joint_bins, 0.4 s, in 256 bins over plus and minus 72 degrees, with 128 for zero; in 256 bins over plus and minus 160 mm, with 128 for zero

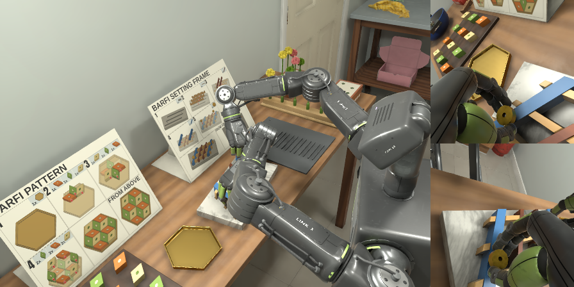R joints -65 134 55 70 146 -97 -113, 462 -301 69, -1 0 -100, -63 78 0, 19, tips 16 30 124, 24 64 125, 6 65 125, -10 40 63, -21 39 57. L joints 107 -15 -99 74 84 -110 134, 445 -100 68, 0 2 -100, -63 -77 -1, 21, tips 15 -29 124, 24 -65 125, 7 -65 125, -10 -40 64, -21 -39 58. Torso joints 274. Base. Camera 158 746 932, 29 -75 -59, -95 -32 -7

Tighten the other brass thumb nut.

145 106 118 157 124 173 190 13 128 128 128 128 127 127 128 127 127 128 128 125 128 128 126 127 151 133 164 105 158 79 14 128 127 127 128 129 127 128 129 127 128 128 125 129 127 126 128 128 128 128
